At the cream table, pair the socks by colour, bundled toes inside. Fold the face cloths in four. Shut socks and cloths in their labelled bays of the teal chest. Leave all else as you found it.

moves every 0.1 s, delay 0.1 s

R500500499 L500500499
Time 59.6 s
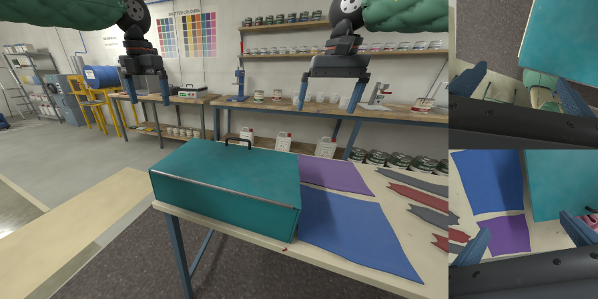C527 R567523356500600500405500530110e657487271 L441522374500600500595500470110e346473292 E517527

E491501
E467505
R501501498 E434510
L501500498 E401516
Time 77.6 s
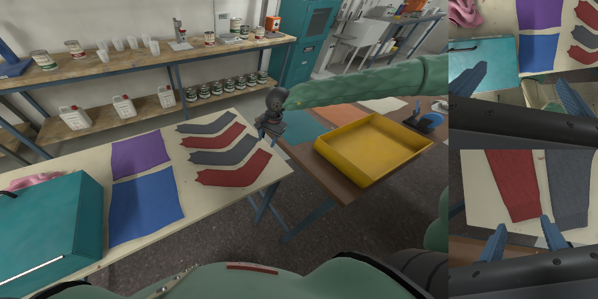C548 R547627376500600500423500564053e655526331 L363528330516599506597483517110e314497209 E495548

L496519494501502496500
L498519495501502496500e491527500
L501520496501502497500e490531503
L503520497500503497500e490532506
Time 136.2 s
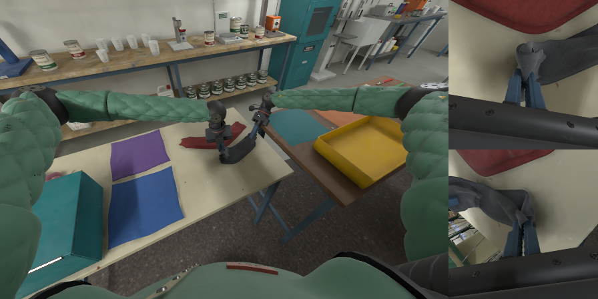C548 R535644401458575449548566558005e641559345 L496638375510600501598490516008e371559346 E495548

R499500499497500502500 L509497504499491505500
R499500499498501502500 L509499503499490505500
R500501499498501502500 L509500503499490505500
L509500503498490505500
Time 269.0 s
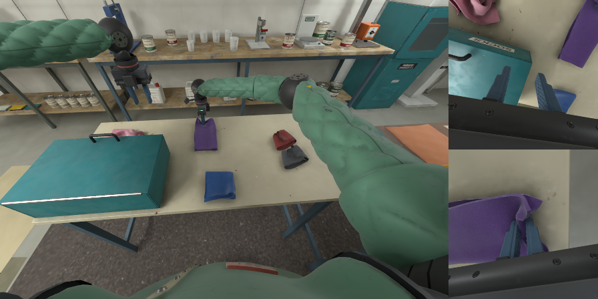C548 R467652442501599486491514599010e562563373 L419583389500600500599501514040e328522302 E495548

R502496497501500500500
R502492496
R502487495502501500500
R501483494503501501500
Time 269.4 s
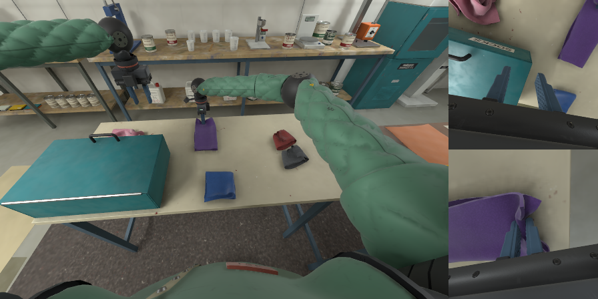C548 R467649440501599487491513599010e563562373 L419583389500600500599500514040e328522302 E495548

R501482492504500501500
R502483489504500500500
R502484488504500500500
R502485486505500501500
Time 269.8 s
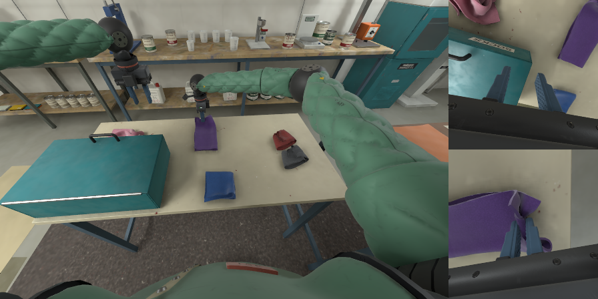C548 R468642437501600493491507599010e569557373 L419583389500600500599500514040e328522302 E495548

R503486485505500501500
R503488484505500501500
R502490484505500500500
R503492482505500500500
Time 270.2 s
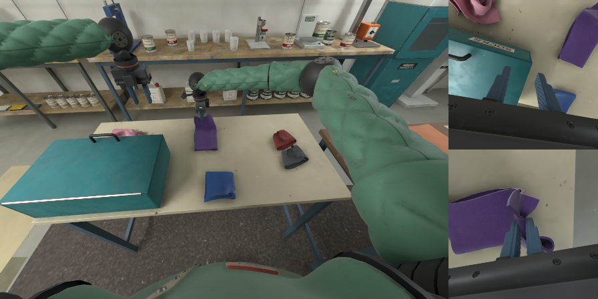C548 R468636431500600501491499600010e575551373 L419583389500600500599500514040e328522302 E495548

R503493481505500501500
R503493481506500501500
R503494480505500501500
R502496480505500500500
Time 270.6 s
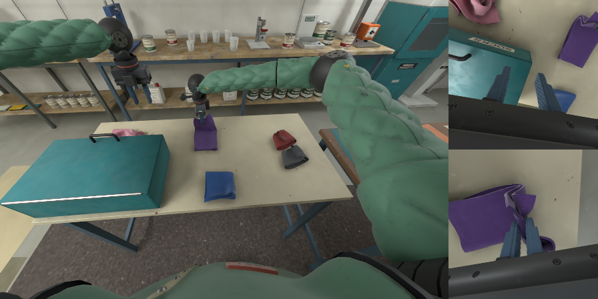C548 R469633424499600509491491599010e582547372 L419583389500600500599500514040e328522302 E495548

R503498481506500500500
R503500481506500501500e505494499
R503502481506500501500
R503504480507500501500
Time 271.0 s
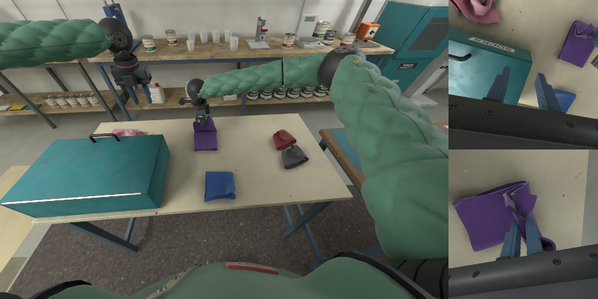C548 R470633416498598518491482598010e586543371 L419583389500600500599500514040e328522302 E495548

R503506481507500501500
R503507481507500500500
R503507482507500500500
R502507482507500501500
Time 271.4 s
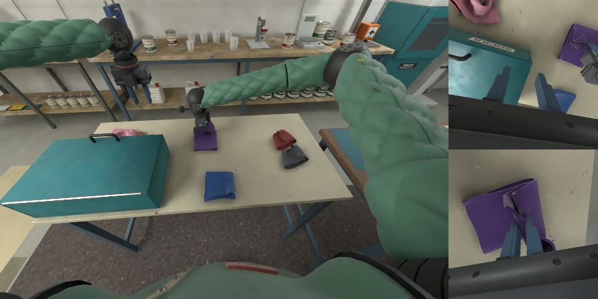C548 R470635408498596528491472596010e589542370 L419583389500600500599500514040e328522302 E495548

R502508483507500501500
R502510483507500501500
R502512484508500501500
R503513485508500501500e496504501
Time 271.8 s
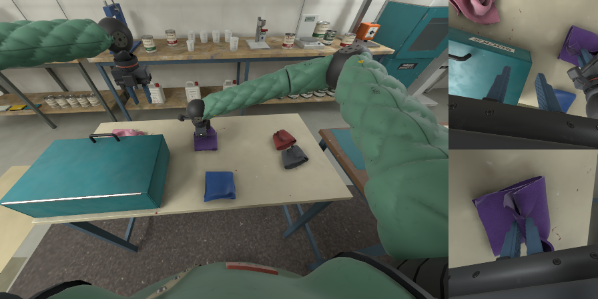C548 R471639401496593538492462592010e590543370 L419583389500600500599500514040e328522302 E495548

R503513486508500501500e495506501
R502512488508500501500
R502513490507500500500
R501508494506500500500
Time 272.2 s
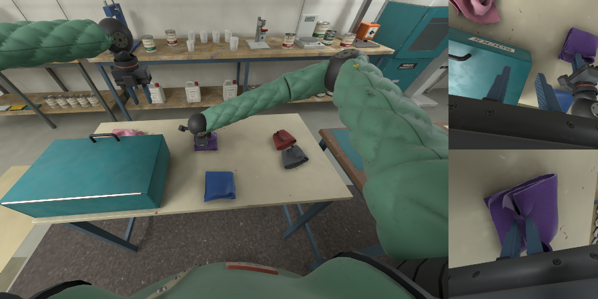C548 R472644396495587548492451587010e590545370 L419583389500600500599500514040e328522302 E495548

R501507495504500500500
hold
hold
hold
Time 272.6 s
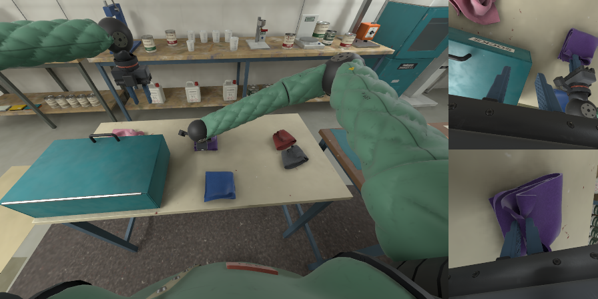C548 R471646395496585552492447585010e588548370 L419583389500600500599501514040e328522302 E495548

hold
R501500499501500501510
R502500500501500501516
hold
hold
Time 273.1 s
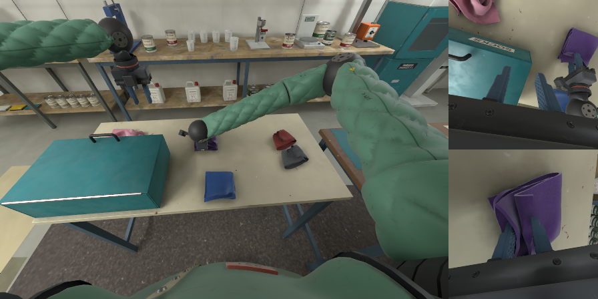C548 R472646395495585553493447584026e589548370 L419583389500600500599501514040e328522302 E495548

R500500499
hold
hold
hold
R501501498498500500500
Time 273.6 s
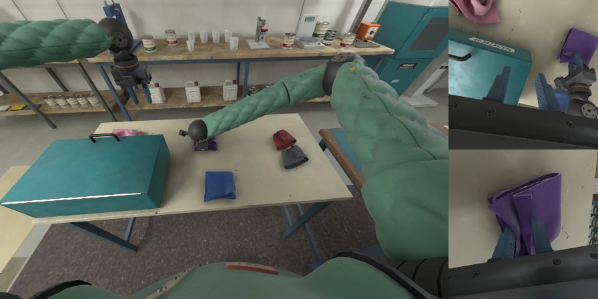C548 R472646395495585553493447584026e589548370 L419583389500600500599500514040e328522302 E495548

R501501496495500500500
R502501495492500499500
R502501493490500499500
R501501491488500499500
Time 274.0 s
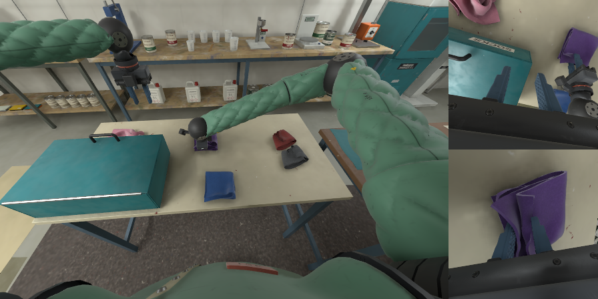C548 R472646394496589546492454589026e589548370 L419583389500600500599501514040e328522302 E495548

R501501488486500499500
R502502486484500498500e500500500 Le502501503
R502502484484500498500e500502501
R502502483484500499500e500504500 Le502499503
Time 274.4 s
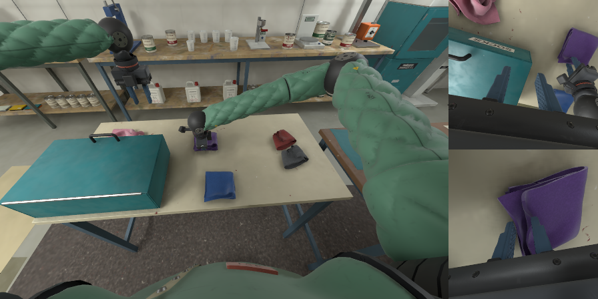C548 R472647389498596526492474596026e590547370 L419583389499600500599501514040e328522302 E495548

R502502484485500499500
R503499487488500499500
R502493491491500499503
R502484495493500500500
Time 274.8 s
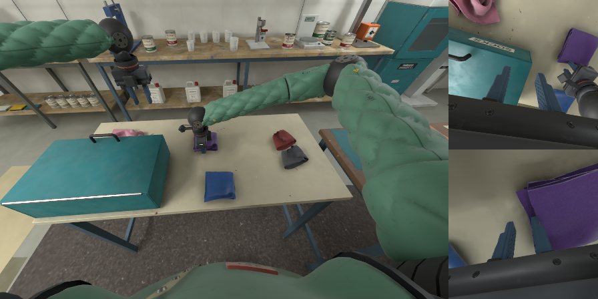C548 R473647383499600507491493599026e591549370 L419583389500600500599501514040e328522302 E495548

R501477497495500500505
R502473498497500500500
R502476498
R505478501499500500500
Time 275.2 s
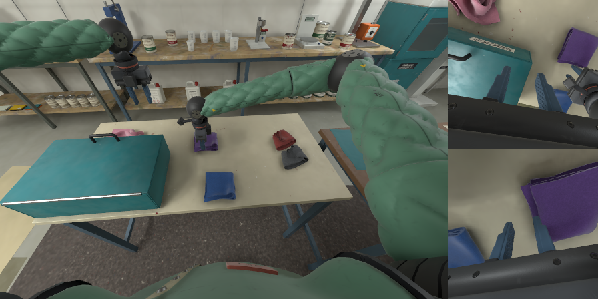C548 R473637382500600501491499600031e593546369 L419583389500600500599500514040e328522302 E495548

R508479503499500500503
R512480505
R516480506e514486495
R520480508
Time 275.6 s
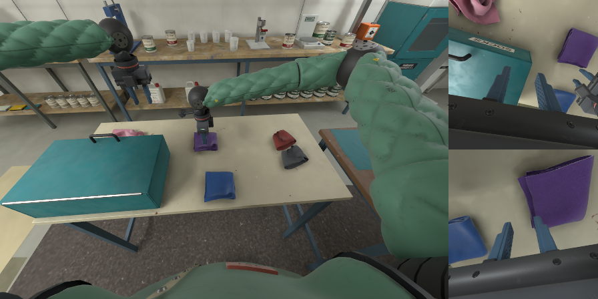C548 R477628384500600500491500600034e597541368 L419583389500600500599500514040e328521302 E495548

R523481510500500500503
R526481512
R529482513
R532483515
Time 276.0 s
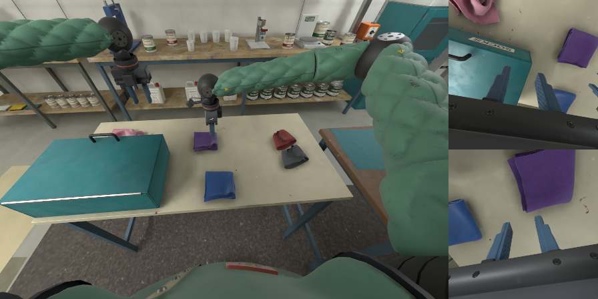C548 R486619388500600500491500600037e605535365 L419582389500600500599500514040e328521302 E495548

R534483517
R532485516
R530488515500500499503e520493490
R524492511
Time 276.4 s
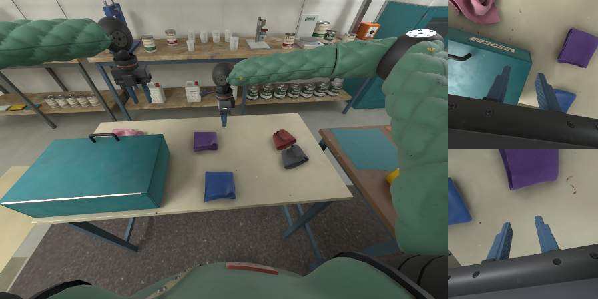C548 R500612395500600500491500600037e617533360 L419582389500600500599501514040e328521302 E495548

R517494508
R509497504
hold
hold
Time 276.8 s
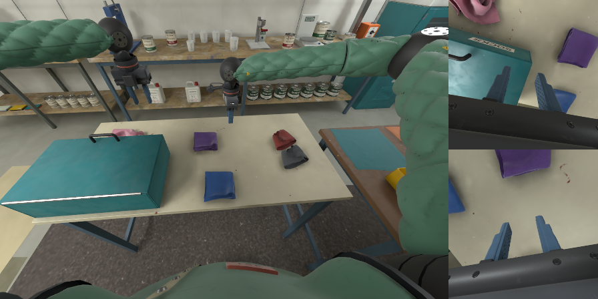C548 R505610399500600500491500600040e622531357 L419583389500600500599501514040e328521302 E495548

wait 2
L496502501500499500500
L491503504500498500500
L484506508500496500500
L479508511500495500497
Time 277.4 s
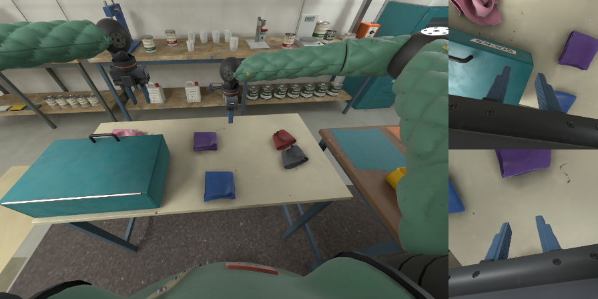C548 R505610399500600500491500600040e622531357 L416583390500600500599500516040e327522302 E495548

L475512513501494500500
L472514514501493500497e496506496
L472516513500493500500
L475516512500493500500
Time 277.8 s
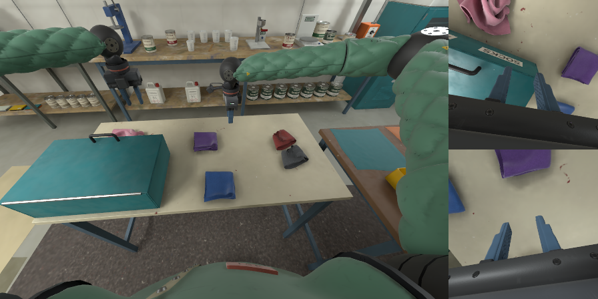C548 R505610399500600500491500600040e622531357 L405589396500600500597500525036e325525299 E495548

L479519510500493500500
L481519508501493500500
L484520506501493500500
L487520503500494500497
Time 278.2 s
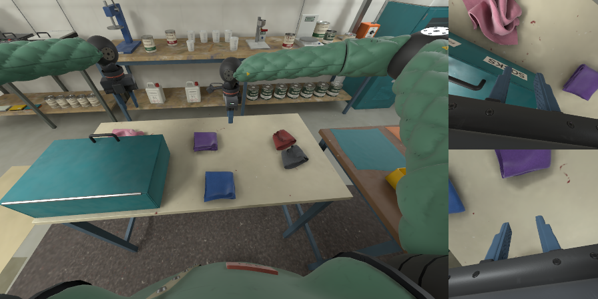C548 R505611399500600500491500600040e622531357 L395597401501600500594499535036e323529298 E495548

L489522500497494500500e502506505
L491523499495495500500
L493526499494496499500
L494527498495496499500
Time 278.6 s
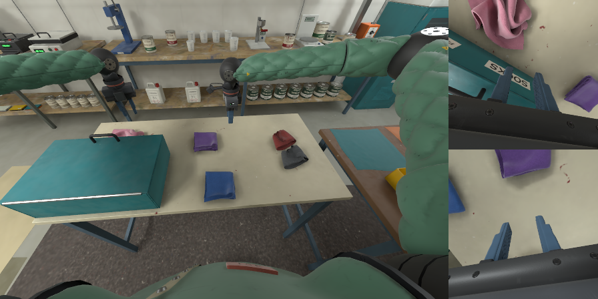C548 R506611399500600500491500600040e622531357 L391606401501600495591501543033e323532298 E495548

L493529498495496499500
L494531497494495499500e506510511
L496533498494495499500
L497532498494496499500
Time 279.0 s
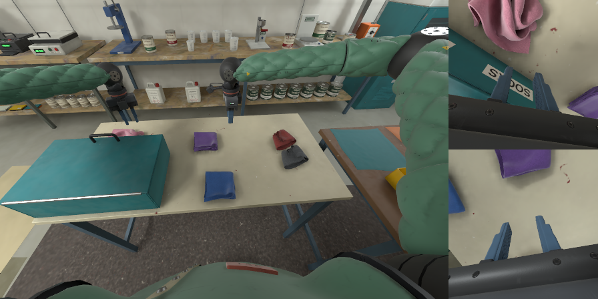C548 R506610399500600500491500600040e622531357 L388619401504599486588503548033e324536301 E495548

L498531498494496499500
L499528498495497499500
L500521498497498500500
L501515498498498500500e506505509
